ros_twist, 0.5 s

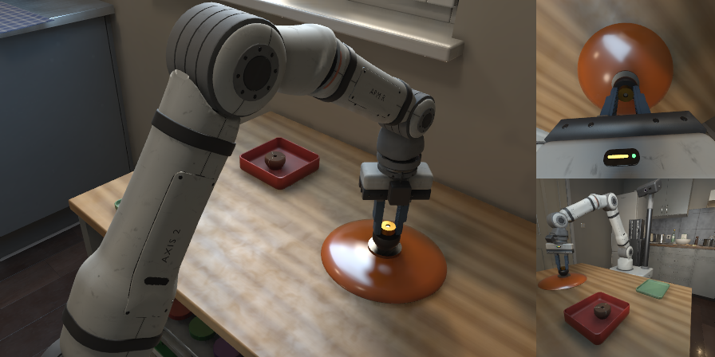R 599 -55 835, 1 0 -100, 69 -73 1, 26. Base. Camera -74 -399 1404, 61 58 -54, 69 -73 0

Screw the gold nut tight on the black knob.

twist: {linear: {x: 0.000, y: 0.000, z: 0.000}, angular: {x: 0.01, y: -0.01, z: -0.36}}
gripper: {position: 0.015}
cmd_vel: {linear: {x: 0.000, y: 0.000}, angular: {z: 0.000}}
